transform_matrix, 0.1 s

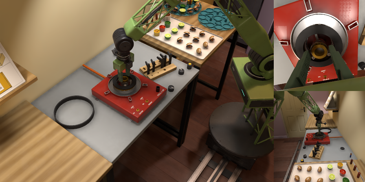R 857 147 932, 0 0 -100, -65 -76 0, 47. Base. Camera 847 1260 1998, -3 -69 -72, -100 5 0
matrix: 0.760 -0.650 0.002 0.857 -0.650 -0.760 -0.002 0.147 0.003 0.000 -1.000 0.932; gripper: 0.047
base: 0.000 0.000 0.000

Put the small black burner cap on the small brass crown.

matrix: 0.760 -0.650 0.002 0.859 -0.650 -0.760 -0.001 0.129 0.002 -0.001 -1.000 0.948
